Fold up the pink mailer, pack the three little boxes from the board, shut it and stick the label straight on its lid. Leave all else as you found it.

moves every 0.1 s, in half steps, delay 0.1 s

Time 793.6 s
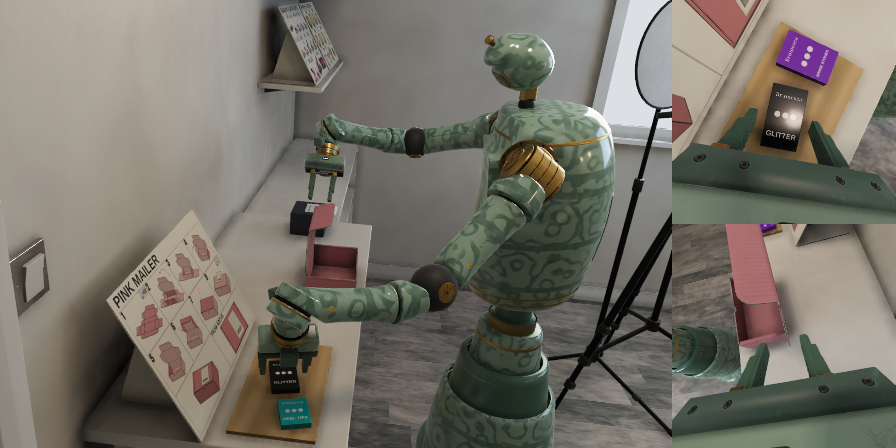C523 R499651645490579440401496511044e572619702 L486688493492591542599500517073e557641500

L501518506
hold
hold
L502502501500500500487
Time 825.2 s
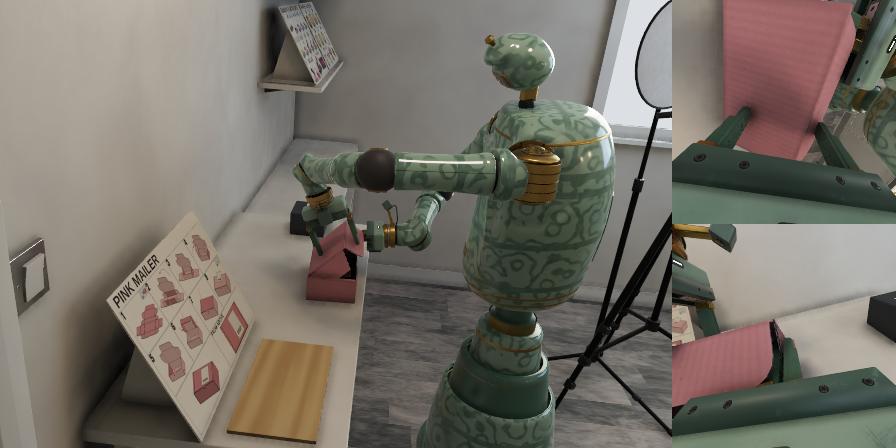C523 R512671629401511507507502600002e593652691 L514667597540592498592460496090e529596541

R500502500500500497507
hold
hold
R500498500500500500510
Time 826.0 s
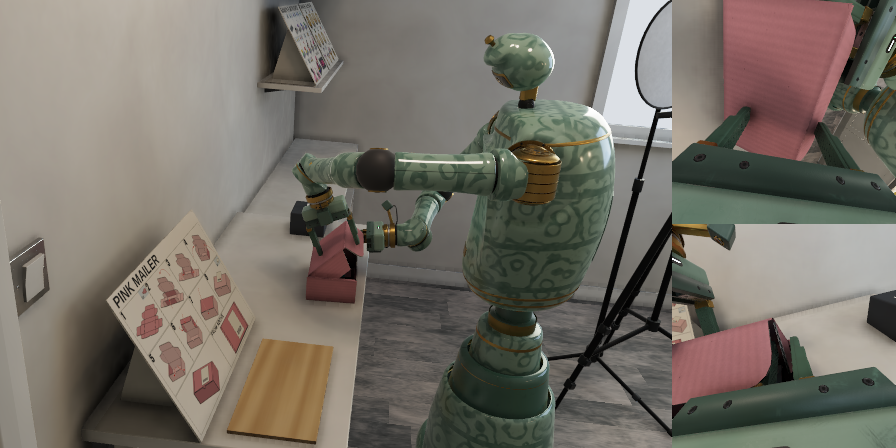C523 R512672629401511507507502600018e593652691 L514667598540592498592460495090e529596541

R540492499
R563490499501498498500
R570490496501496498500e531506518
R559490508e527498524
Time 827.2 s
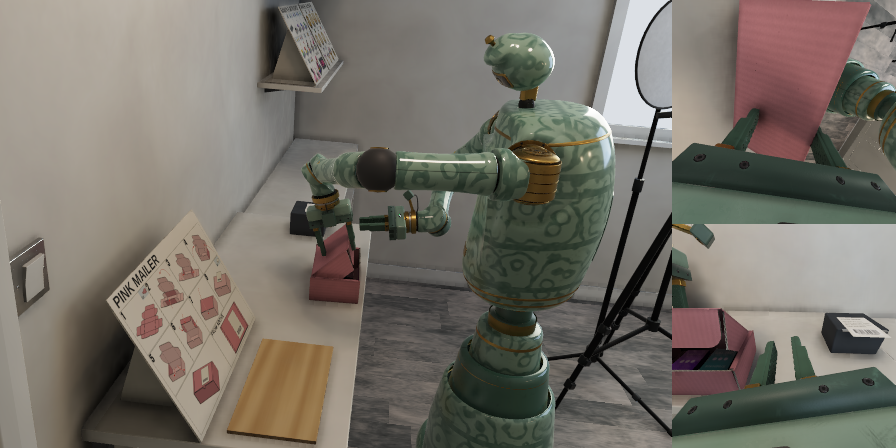C523 R529670656401513506501461592021e607635717 L514669597527596498596473496067e529594537

R497510602591492494500e517434547 L491508499
R499510603589492493503e521438540 L494510498499500502500
R497508602586492494500e524444532
R495510595584492494500e521452525 L498508499500500500500
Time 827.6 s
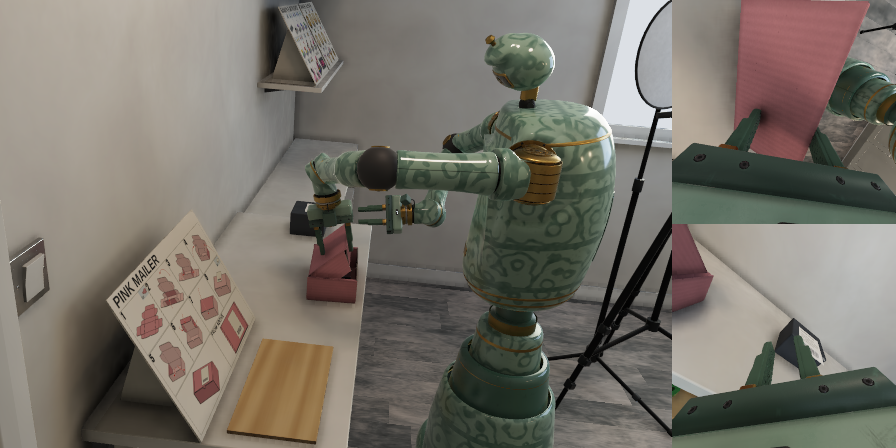C523 R530672678401513509493412548028e611621726 L513670598522597499597477496063e529594537

R489510583572494496500
R473514564552496496500
R453518540527498497500
R451516519
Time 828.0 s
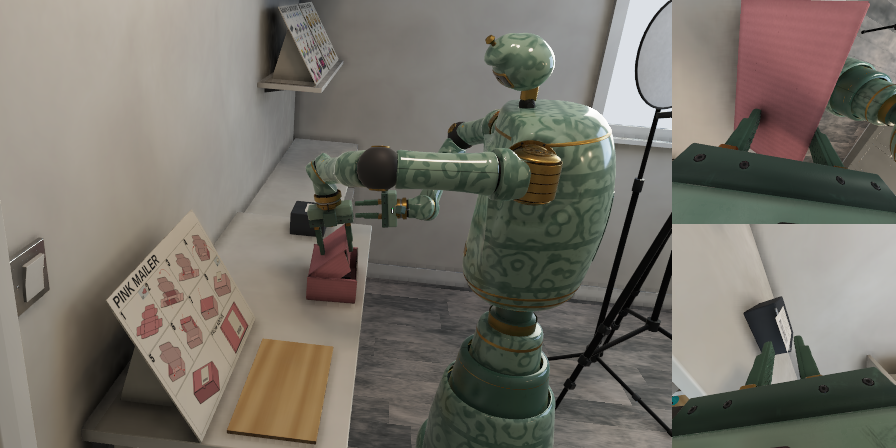C523 R527674693401512510488401504028e613617728 L513670598522597499597478496063e529594537

R472508507
L500508497
hold
hold
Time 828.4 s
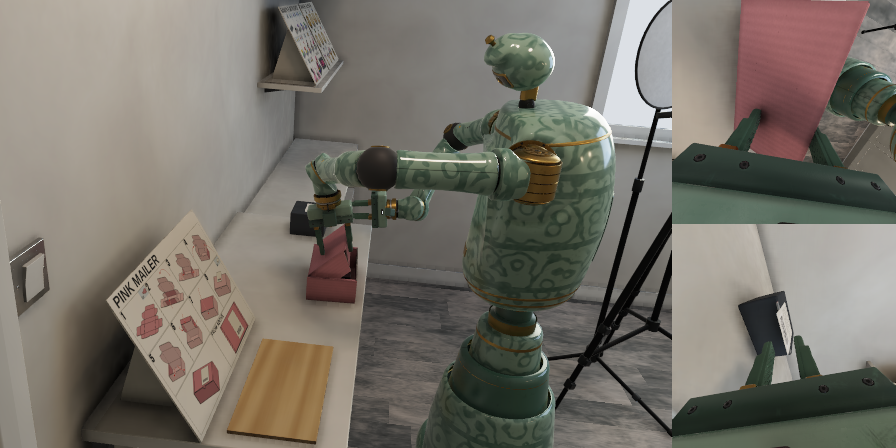C523 R521676696401512511488401501028e609618727 L513670598522598499597478496063e529594536

hold
hold
R500502497
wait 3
L504518498499500514500
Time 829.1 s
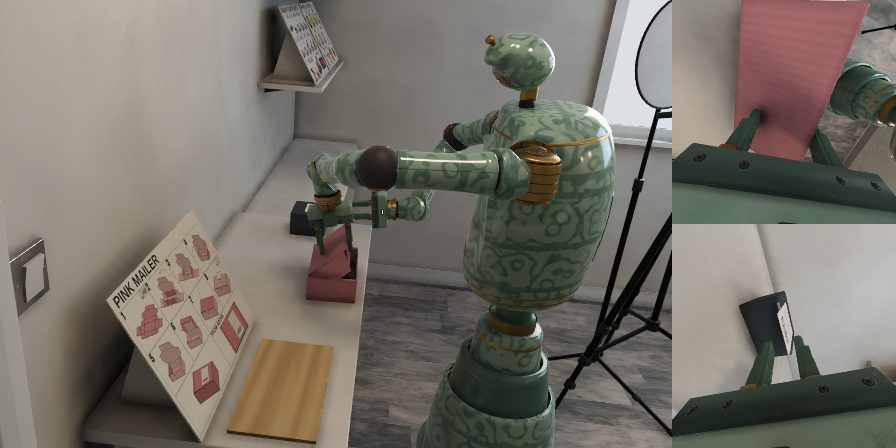C523 R521676696401512511488401501028e609618727 L513670598522598499597478496063e529594536

L508528496500500530500
R498498499 L511532495503500537500
L510532497501500536500
L508532496502502534500
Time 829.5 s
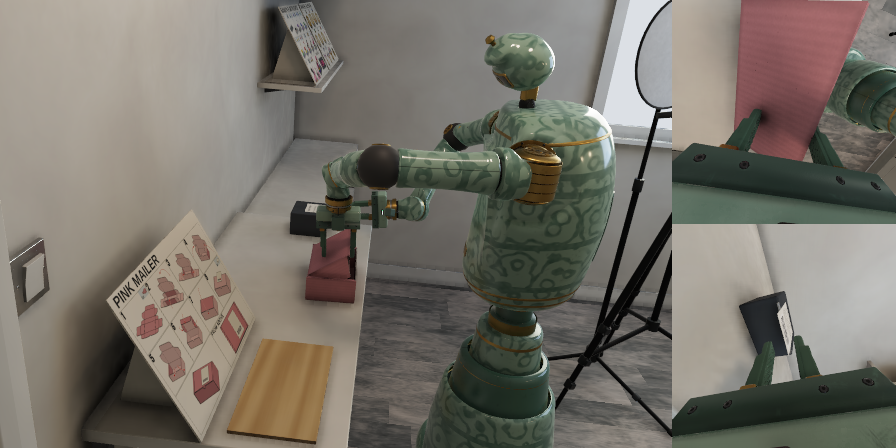C523 R521676696401512511488401501028e609618727 L514673597502600500600498496062e529592533

L507530498502502531500
L507520498500500517500
L506510499499500502507
L507502498499502482500
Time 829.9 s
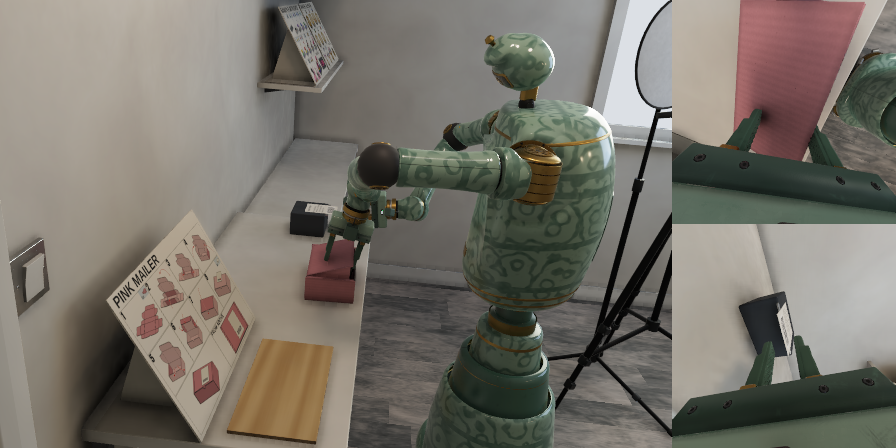C523 R520676696401512511488401501028e609618727 L515678597478598501598522496061e529591533

L510498497498502469518
L517498497497500463500
L520498500498500466506
L521508498500500476500
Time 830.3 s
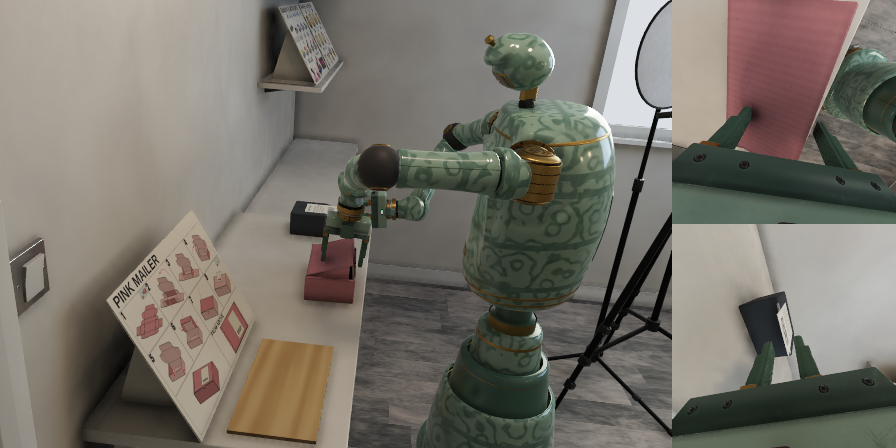C523 R520676696401512511488401501028e609618727 L516677597495600500600505495086e529592533

L518516499501500486500
L513520499
L508518499
L507514500
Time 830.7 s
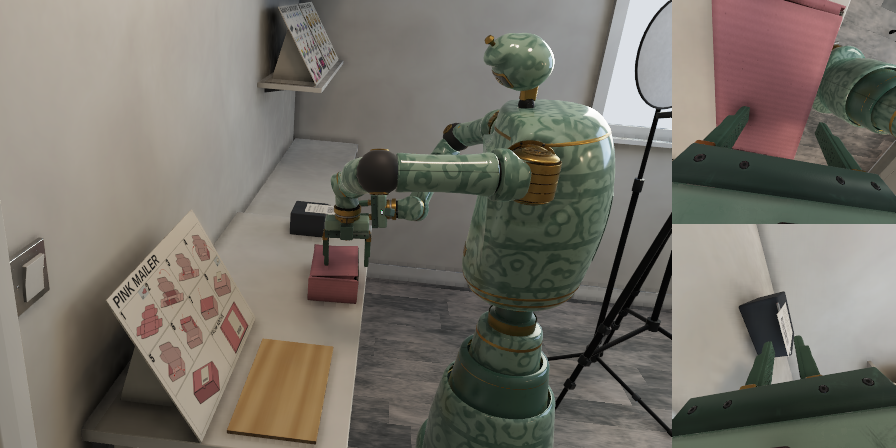C523 R520676696401512511488401501028e609618727 L519679597506600500600494495093e529595533

hold
L506508499
hold
hold
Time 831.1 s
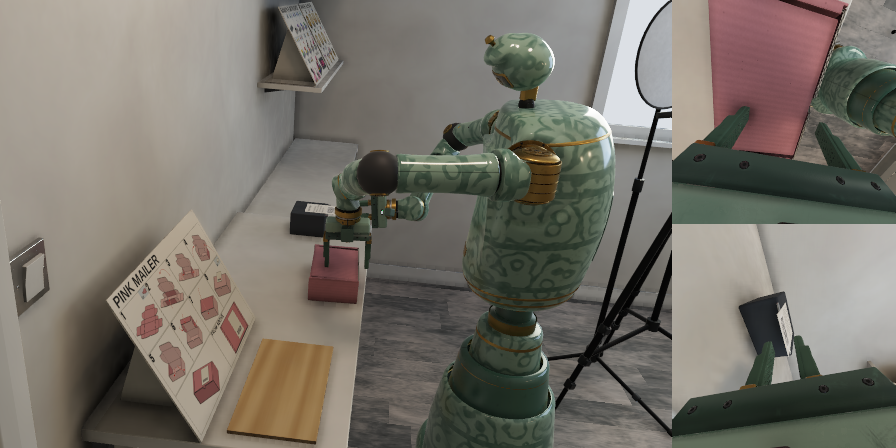C523 R520676696401512511488401501028e609618727 L520679597505600500600495495093e529595533

R480502500502500501497 L500484503498500496494
R459504502500500503492 L494464508500500497465
R449502505e465504487 L473464520500500500500
R455500504500498503490 L459476529500498503471
